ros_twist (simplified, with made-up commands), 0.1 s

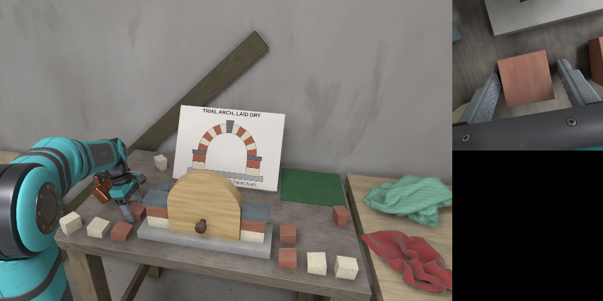R 573 -27 19, -6 -24 -97, -97 26 0, 70. Base. Camera -253 -265 696, 88 -7 -48, -7 -100 2

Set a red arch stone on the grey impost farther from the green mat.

twist: {linear: {x: -0.004, y: -0.008, z: 0.001}, angular: {x: 0.08, y: -0.01, z: 0.00}}
gripper: {position: 0.041}
cmd_vel: {linear: {x: 0.000, y: 0.000}, angular: {z: 0.00}}
